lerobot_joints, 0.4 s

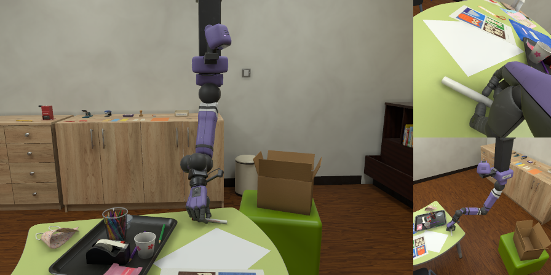R joints 15 22 93 -39 -72 48, 597 -42 655, 8 25 -97, 96 -28 0, 0, tips 18 34 103, 19 62 104, 7 34 78, -8 30 71, -17 31 63. Torso joints 42. Base. Camera 1642 -81 1187, -98 4 -20, 4 100 -1
{"j1.pos": 14.9, "j2.pos": 21.7, "j3.pos": 92.6, "j4.pos": -38.9, "j5.pos": -72.2, "j6.pos": 47.9, "grip.pos": 0, "thumb_x.pos": 17.8, "thumb_y.pos": 33.7, "thumb_z.pos": 102.9, "index_x.pos": 18.6, "index_y.pos": 62.2, "index_z.pos": 103.7, "middle_x.pos": 6.9, "middle_y.pos": 33.9, "middle_z.pos": 78.1, "ring_x.pos": -8.2, "ring_y.pos": 29.6, "ring_z.pos": 71.4, "little_x.pos": -17.4, "little_y.pos": 30.6, "little_z.pos": 63.3, "t1.pos": 42.5, "forward.pos": 0.0, "left.pos": 0.0, "turn_left.pos": 0.0}

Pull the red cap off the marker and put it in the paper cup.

{"j1.pos": 14.9, "j2.pos": 21.6, "j3.pos": 92.6, "j4.pos": -39.2, "j5.pos": -72.3, "j6.pos": 48.2, "grip.pos": 0, "thumb_x.pos": 17.3, "thumb_y.pos": 37.7, "thumb_z.pos": 103.9, "index_x.pos": 18.5, "index_y.pos": 58.2, "index_z.pos": 103.7, "middle_x.pos": 6.0, "middle_y.pos": 36.1, "middle_z.pos": 87.1, "ring_x.pos": -8.8, "ring_y.pos": 31.1, "ring_z.pos": 78.2, "little_x.pos": -18.3, "little_y.pos": 32.5, "little_z.pos": 70.4, "t1.pos": 42.2, "forward.pos": 0.0, "left.pos": 0.2, "turn_left.pos": 0.0}
